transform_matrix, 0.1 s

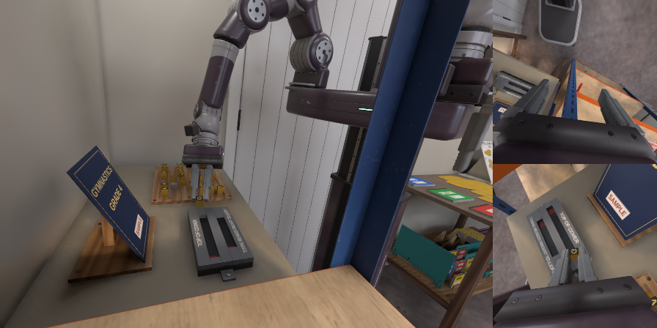R 446 -133 921, 30 50 -81, 80 -60 -7, 17. L 269 208 1111, 0 0 -100, 0 100 0, 94. Base. Camera 672 307 1166, -60 -74 -30, -79 60 11
right matrix: 0.523 0.797 0.303 0.446 0.625 -0.600 0.499 -0.133 0.579 -0.071 -0.812 0.921; gripper: 0.017
left matrix: -1.000 0.000 0.003 0.269 0.000 1.000 0.000 0.208 -0.003 0.000 -1.000 1.111; gripper: 0.094
base: 0.000 0.000 0.000

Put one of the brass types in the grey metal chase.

right matrix: 0.453 0.759 0.468 0.447 0.491 -0.650 0.579 -0.141 0.744 -0.033 -0.668 0.919; gripper: 0.009
